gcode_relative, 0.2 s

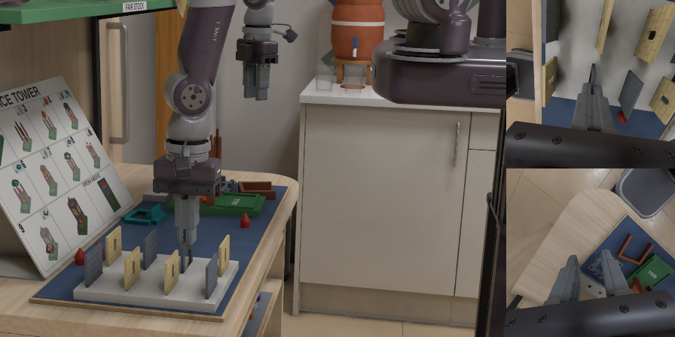R 420 -237 208, 1 0 -100, -76 65 -1, 32. L 412 377 75, 1 0 -100, 100 1 1, 3. Base. Camera 112 1452 467, 18 -95 -25, -98 -19 2

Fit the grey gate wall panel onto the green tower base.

T2 G91 G1 X-0.1 Y-0.1 Z4.4 A0.0 B0.0 C0.0 S0.0
